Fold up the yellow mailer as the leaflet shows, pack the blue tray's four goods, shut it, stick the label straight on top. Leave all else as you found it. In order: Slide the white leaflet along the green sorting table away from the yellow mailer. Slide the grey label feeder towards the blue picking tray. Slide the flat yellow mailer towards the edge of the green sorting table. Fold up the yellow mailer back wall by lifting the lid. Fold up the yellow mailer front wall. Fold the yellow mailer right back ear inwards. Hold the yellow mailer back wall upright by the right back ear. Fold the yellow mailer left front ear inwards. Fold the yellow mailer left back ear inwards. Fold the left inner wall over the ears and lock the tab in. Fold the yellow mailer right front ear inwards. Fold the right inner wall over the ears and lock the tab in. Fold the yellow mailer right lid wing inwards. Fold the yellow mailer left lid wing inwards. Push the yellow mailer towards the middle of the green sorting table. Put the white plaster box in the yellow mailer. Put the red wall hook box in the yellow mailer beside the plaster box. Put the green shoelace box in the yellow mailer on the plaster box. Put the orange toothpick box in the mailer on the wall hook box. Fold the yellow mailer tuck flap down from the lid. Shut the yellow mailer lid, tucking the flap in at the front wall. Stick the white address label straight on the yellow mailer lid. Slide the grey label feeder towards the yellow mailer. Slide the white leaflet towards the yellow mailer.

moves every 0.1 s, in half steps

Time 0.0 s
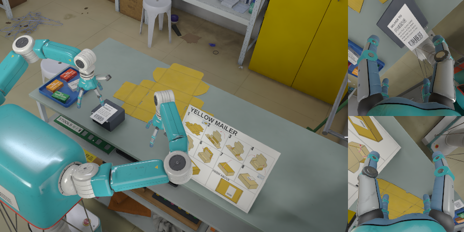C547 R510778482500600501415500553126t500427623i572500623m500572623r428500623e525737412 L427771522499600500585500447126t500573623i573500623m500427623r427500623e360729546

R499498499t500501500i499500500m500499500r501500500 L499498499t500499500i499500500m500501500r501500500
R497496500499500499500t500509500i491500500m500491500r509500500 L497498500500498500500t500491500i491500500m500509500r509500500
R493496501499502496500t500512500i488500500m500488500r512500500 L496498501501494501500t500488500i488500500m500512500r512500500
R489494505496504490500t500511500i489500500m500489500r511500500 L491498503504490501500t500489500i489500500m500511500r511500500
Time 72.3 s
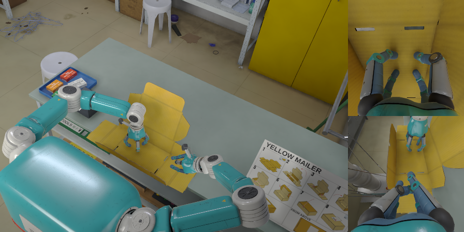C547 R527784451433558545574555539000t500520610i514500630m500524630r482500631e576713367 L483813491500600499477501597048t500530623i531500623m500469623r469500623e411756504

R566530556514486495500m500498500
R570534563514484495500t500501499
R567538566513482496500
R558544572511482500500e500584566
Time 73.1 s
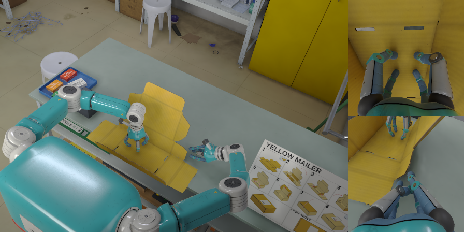C547 R547802479421550536559546566000t500521610i514500630m500525631r482500631e573745394 L483813491500600499477501597048t500530623i531500623m500469623r469500623e411756504

R475540563i499500499
R471530548t500501499
R478522532i505500501
R488510517
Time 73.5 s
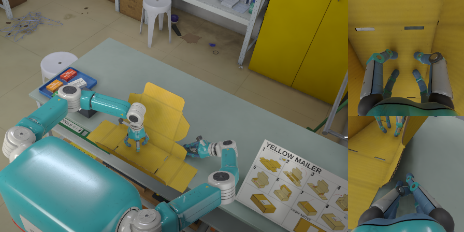C547 R542808488421550536559546567000t500520611i511500629m500525631r482500631e566753405 L483813491500600499477501597048t500530623i531500623m500469623r469500623e411756504

Rm500497499
hold
hold
R499494487500502500500
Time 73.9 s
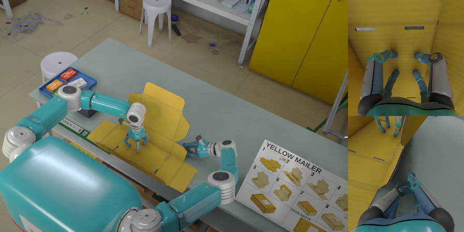C547 R541808488421550536559546566000t500520611i514500630m500524631r482500631e565753405 L483813491500600499477501597048t500530623i531500623m500469623r469500623e411756504

R493488470499506501500i499500499
R487482455500510500500i504500501e546472430 Lm500501501
R478478446499512499500m500497500
R467476446497514497500i506500501
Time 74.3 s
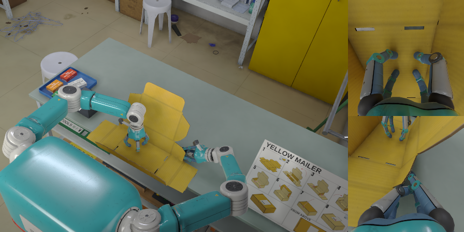C547 R538804478425551542565545561000t500520611i515500630m500525631r482500630e574747392 L483813491500600499477501597048t500530623i531500623m500469623r469500623e411756504

R453476454496514496500i501500500
R440484469496514496500i498500499
R434492486496514496500i502500500
R429500505496514496500
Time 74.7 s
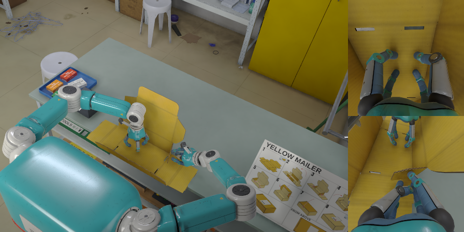C547 R527801472431554548572544553000t500520611i514500630m500525631r482500630e577739384 L483813491500600499477501597048t500530623i531500623m500469623r469500623e411756504

R433506520494514494500i505500501
R440510536494514494500i505500501
R451510545494514494500m500497499
R468510542496512496500
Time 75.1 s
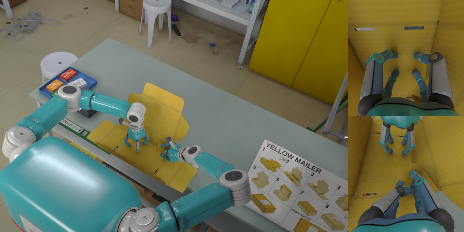C547 R513803480440559553580543543000t500520611i518500630m500524631r482500630e573734394 L483813491500600499477501597048t500530623i531500623m500469623r469500623e411756504

R483508534499508496500i501500501m500497499
R494506520499504499500i499500500m500496499 Lm500501500
Rm500496499
Rt500500499m500495499
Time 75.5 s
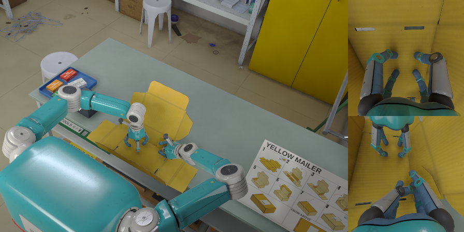C547 R512804483442560555581542540000t500520611i518500631m500523630r482500630e570733399 L483813491500600499477501597048t500530623i531500623m500469623r469500623e411756504

Rm500495499
Rt500501499m500494499
Lr499500500
Rm500494499
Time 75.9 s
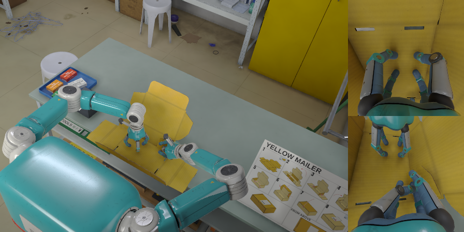C547 R512804483442560555581542540000t500520611i518500630m500522630r482500630e570733399 L483813491500600499477501597048t500530623i531500623m500469623r469500623e411756504

R500498500t500501499
R504496490500498500500m500493499
R510490479500496500500m500493498 Lt500501500
R509472469496496499500t500501499m500497499 Lr500500501
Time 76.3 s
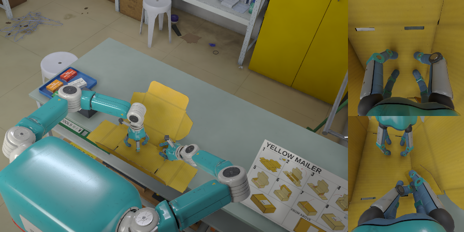C547 R513803479441560554581542541000t500519611i518500630m500522630r482500630e571733397 L483813491500600499477501597048t500530623i531500623m500469623r469500623e411756504

R499452465490498493500t500501499m500500499
R489434466483502488500e467376498
R486428469480506486500e446362505
R488440476482506487500m500499500e448392503
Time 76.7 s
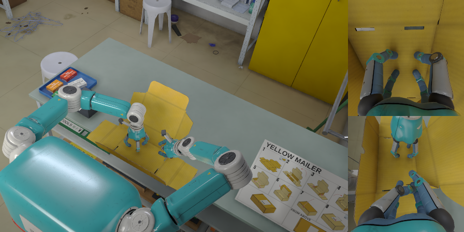C547 R511789471448571547585540535000t500520611i518500630m500523630r482500630e565710395 L483813491500600499477501597048t500531623i531500623m500469623r469500623e411756504

R493462484487504490500
R504478493490500493500
R510486499487498496500 Lm500502501
R520484500482496493500t500501499
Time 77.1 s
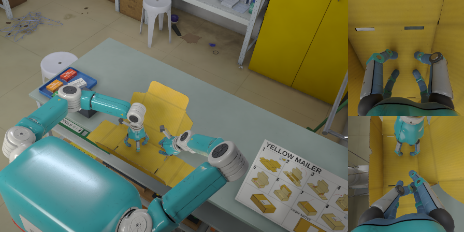C547 R511785469451576542587538531000t500520611i518500630m500524630r482500630e559699395 L483813491500600499477501597048t500531623i531500623m500469623r469500623e411756504

R528480498475494488500m500498500
R531476498470492487500
R531476498470492487500
R533478496472492488500t500501499e480490514
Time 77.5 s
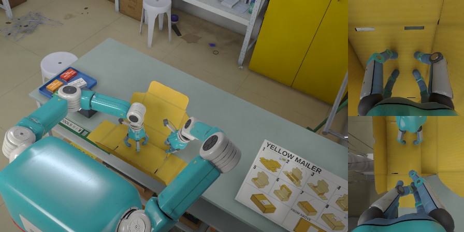C547 R519780467458588521589536528000t500520610i518500630m500524631r482500630e552693397 L483813491500600499477501597048t500531623i531500623m500469623r469500623e411756504

R531478498473492487500m500497500e490500513
R525484498479494490500e494504511 Li499500503
R517488500486496494500e496504510
R508494500492498497500t500502499e500504506
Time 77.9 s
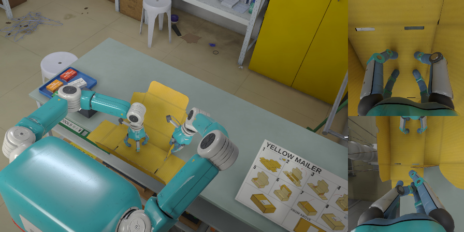C547 R523777466463593507590534527000t500520611i518500630m500525631r482500630e551693400 L483813491500600499477501597048t500531623i531500623m500469623r469500623e411756504

hold
R500500503 Li499500502
Rt500501499m500497499
hold
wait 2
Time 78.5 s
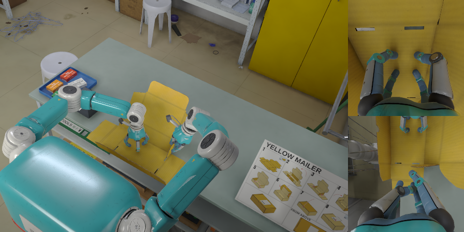C547 R523777466463593507590534527000t500520611i518500630m500524631r482500630e551693400 L483813491500600499477501597048t500531623i531500623m500469623r469500623e411756504

R501502504
hold
hold
hold
Rt500496503i503500501m500501500r497500501 Lm500502500
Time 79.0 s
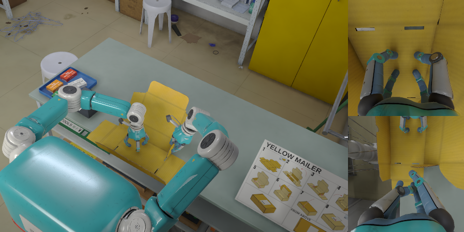C547 R523777466463593507590534527000t500520611i518500630m500524631r482500631e551693400 L483813491500600499477501597048t500531623i531500623m500469623r469500623e411756504

Rt500475515i517500502m500514501r483500502
Rt500448521i536500499m500533499r464500499 Li500500501
Rt500425513i547500493m500544493r453500493
Rt500432500i541500491m500538491r459500491
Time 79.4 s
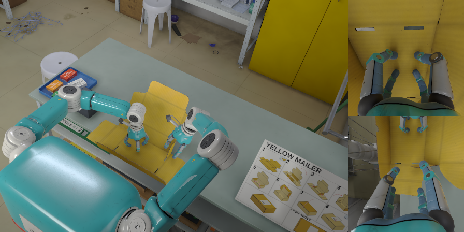C547 R523777466463593507590534527086t500458632i554500630m500558629r446500630e551693400 L483813491500600499477501597048t500531623i531500623m500469623r469500623e411756504

Rm500523492r474500492
Rt500479492
hold
hold
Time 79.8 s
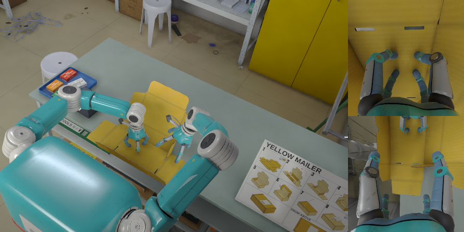C547 R523777466463593507590534527126t500427623i572500624m500574623r428500624e551693400 L483813491500600499477501597048t500531623i531500623m500469623r469500623e411756504

R500500503t500507499i492500499m500492500r508500499
R500502503499500499500t500513500i488500500m500487500r512500500e503504500 Lt500499500
R500502506500500497500t500512500r511500499e504508501 Li499500502
R501504507500498494500t500509499i490500499m500490499r510500499e501506504
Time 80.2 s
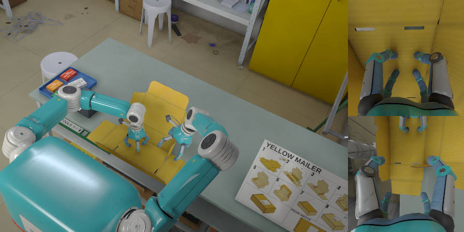C547 R523778467465593507591532527108t500440623i561500624m500561623r440500623e551694400 L483813491500600499477501597048t500531623i531500623m500469623r469500623e411756504

R500504508499498493500t500506500i490500500m500489500r511500500
R498504510499498493500t500505500i489500500m500488500r512500500
R497506511499496490500t500505500i489500500m500488500r512500500
R498508513497496489500t500506500i489500500m500488500r512500500e487502515
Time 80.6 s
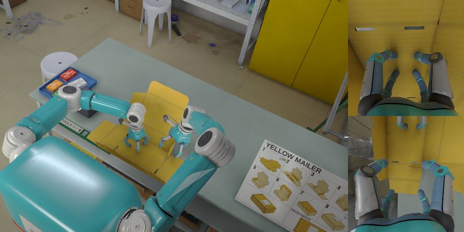C547 R523779468471596505592526529088t500447623i548500623m500548623r453500623e549694403 L483813491500600499477501597048t500530623i531500623m500469623r469500623e411756504

R497508514497496489500t500507500i489500500m500488500r512500500e490506515 Lt500500501
R498508513500496489500t500508500i488500500m500488500r512500500e490506515
R497508514499496487500t500509500i489500500m500490500r505500500
R497506514499496487500t500509500i495500500m500495500r505500500 Lt500501500i499500502
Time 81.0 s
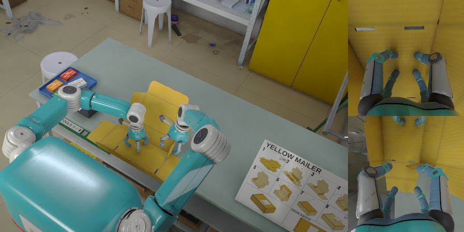C547 R522781471480598503593518531065t500457623i535500624m500535623r464500623e546695406 L483813491500600500477500597047t500530623i531500623m500469623r469500623e411756504

R497508514497496489500t500512500i496500500m500496500r504500500
R498508513499498490500t500503500i493500499m500494499r507500499
R498510513499498487500t500513497i477500493m500478493r522500493
R498508513499496487500t500503500i498500500m500498500r502500500
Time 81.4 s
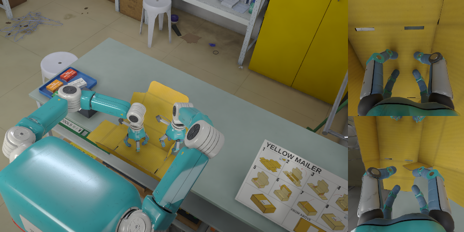C547 R522783473488599502594510533042t500468622i522500621m500523621r477500620e541694410 L483813491500600499478501597048t500530623i531500623m500469623r469500623e411756504

R496508513497496489500t500512497i489500496m500489496r511500496
R497508511499496490500t500498501i511500502m500511503r490500503e484506515
R497506511499496490500t500498501i509500502m500509502e490508513
R500506511499498490500e494508511
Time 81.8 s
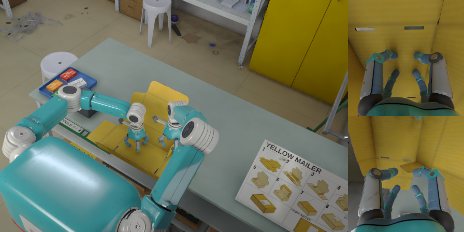C547 R521784475496600501593503536047t500469623i529500623m500529623r471500623e538695413 L483813491500600499477501597048t500530623i531500623m500469623r469500623e411756504

R500506508499498493500r495500501e493506510
R498506507499498496500 Lt500501500
R500502506499498496500 Li499500503
R500502506
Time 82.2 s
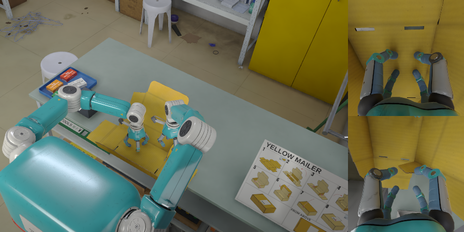C547 R521785476500600500593500537051t500468623i532500623m500532623r468500623e536696415 L483813491500600499477501597048t500531623i531500623m500469623r469500623e411756504

R500512503
R501526501499500501500
R501540501494500503500
R501548504494500503500
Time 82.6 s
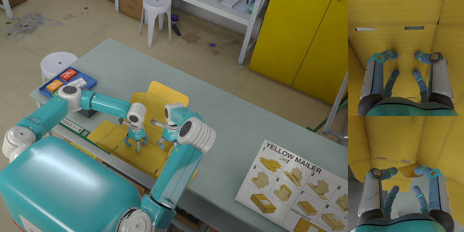C547 R521791476499600498593502537051t500468623i532500623m500532623r468500623e536699417 L483813491500600499477501597048t500531623i531500623m500469623r469500623e411756504

R501552504494500503500
R503550503496500504500
R500542503497500503500
R500530503497498503500
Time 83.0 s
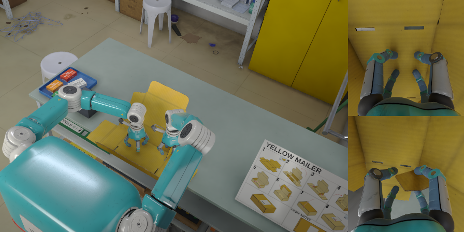C547 R521801476497600495593505537051t500468623i532500623m500532623r468500623e537707421 L483813491500600499477501597048t500531623i531500623m500469623r469500623e411756504

R501516501 Li500500502
R501506501
hold
Rt500504500i495500500m500496500r504500500
Rt500505500m500495500r505500500
